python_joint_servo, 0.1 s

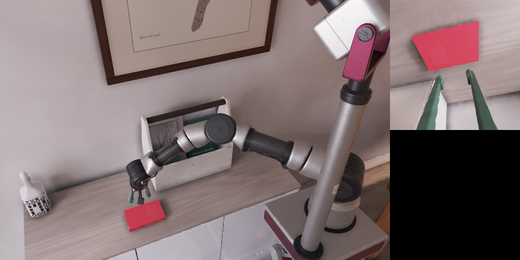R joints -40 75 38 60 106 -57 -85, 550 563 67, 35 0 -94, 0 100 0, 59. Torso joints 287. Camera -354 688 1178, 71 -30 -64, -39 -92 0
arm.servo_j([-0.697, 1.313, 0.671, 1.055, 1.855, -0.995, -1.477])
arm.gripper.move(0.059)
torso.move(0.287)

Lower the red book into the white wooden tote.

arm.servo_j([-0.701, 1.334, 0.667, 1.037, 1.850, -0.989, -1.480])
